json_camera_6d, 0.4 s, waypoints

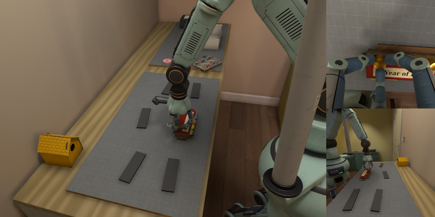R 64 70 925, 5 78 62, 67 -49 56, 20, tips 0 -20 144, 15 7 143, -15 8 143. Base. Camera 690, -5 -78 -63
{"arm": {"position": [0.064, 0.070, 0.925], "rotation": [-0.745, -0.389, 0.542, 0.666, -0.491, 0.562], "gripper": 0.020, "thumb": [0.000, -0.020, 0.144], "index": [0.015, 0.007, 0.143], "middle": [-0.015, 0.008, 0.143]}, "base": [0.000, 0.000, 0.000]}

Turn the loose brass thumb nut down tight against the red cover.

{"arm": {"position": [0.064, 0.063, 0.920], "rotation": [-0.748, -0.387, 0.539, 0.662, -0.493, 0.564], "gripper": 0.034, "thumb": [0.000, -0.025, 0.146], "index": [0.021, 0.013, 0.146], "middle": [-0.021, 0.013, 0.146]}, "base": [0.000, 0.000, 0.000]}
